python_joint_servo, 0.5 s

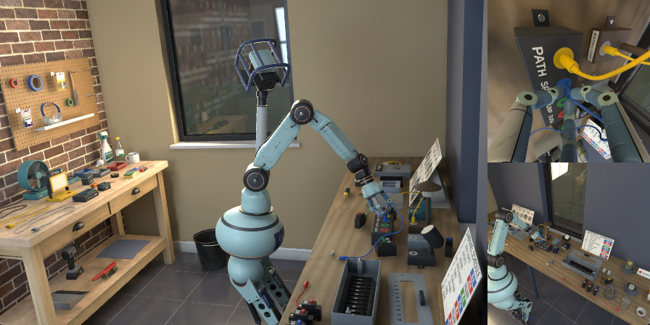R joints -12 26 111 -65 24 100, 552 31 95, 46 -25 -85, 73 -44 53, 10, tips 0 -16 147, 10 6 144, -8 6 144. Torso joints 289. Base. Camera 695 -1974 908, -35 90 -26, 94 34 -10
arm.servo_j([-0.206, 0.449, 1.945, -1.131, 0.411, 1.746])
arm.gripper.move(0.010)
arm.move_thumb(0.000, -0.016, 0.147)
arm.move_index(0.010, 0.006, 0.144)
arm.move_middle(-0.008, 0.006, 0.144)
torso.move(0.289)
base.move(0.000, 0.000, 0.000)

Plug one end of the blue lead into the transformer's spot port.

arm.servo_j([-0.201, 0.441, 1.935, -1.074, 0.416, 1.684])
arm.gripper.move(0.000)
arm.move_index(0.003, 0.002, 0.142)
arm.move_middle(-0.002, 0.003, 0.142)
